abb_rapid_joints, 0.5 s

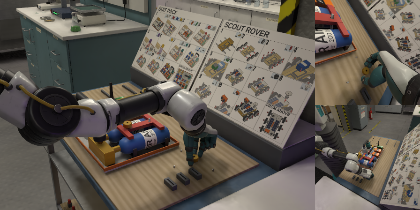R joints 24 40 57 51 -53 -26, 500 -560 6, 0 0 -100, 100 1 0, 37, tips 15 21 124, 24 73 125, 6 73 125, -10 40 66, -21 40 60. Torso joints 445. Base. Camera -265 -833 535, 81 41 -42, 45 -89 0
MoveAbsJ [24.1,39.9,56.9,51.2,-53.4,-26.4], vmax, fine, tool0;
g_MoveTo 37.1;
Set_thumb [14.6,20.6,124.2];
Set_index [23.9,72.5,125.5];
Set_middle [6.4,72.8,125.2];
Set_ring [-9.9,40.3,66.2];
Set_little [-21.4,39.5,59.6];
Set_torso [444.7];
Set_base [0.0,0.0,0.0];

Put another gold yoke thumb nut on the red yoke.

MoveAbsJ [24.1,39.8,56.7,51.0,-53.3,-26.5], vmax, fine, tool0;
g_MoveTo 25.6;
Set_thumb [14.6,25.6,124.2];
Set_index [23.9,65.5,125.5];
Set_middle [6.3,66.8,125.2];
Set_ring [-9.9,40.4,65.8];
Set_little [-20.8,39.6,59.0];
Set_base [-0.2,-0.1,0.0];
